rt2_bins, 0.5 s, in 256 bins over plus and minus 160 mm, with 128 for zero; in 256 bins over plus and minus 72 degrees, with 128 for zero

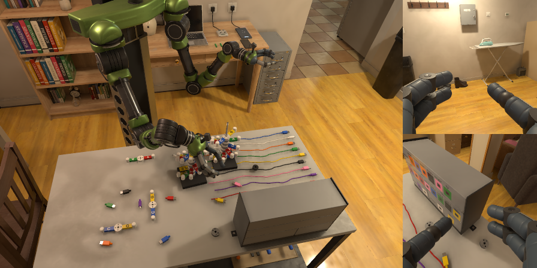R 755 -313 1046, 86 -1 -50, 12 -97 21, 43, tips 0 -31 145, 12 30 147, -12 29 147. L 571 436 1100, 81 58 -2, 57 -81 -14, 43, tips 0 31 145, 12 -30 146, -12 -30 146. Base. Camera 1066 -825 1837, -42 56 -72, 78 62 2

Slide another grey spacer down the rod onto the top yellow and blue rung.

0 162 85 42 128 127 137 167 128 128 128 128 128 128 128 128 128 128 128 128 128 128 128 167 128 128 128 128 128 128 128 128 128 128 128 128
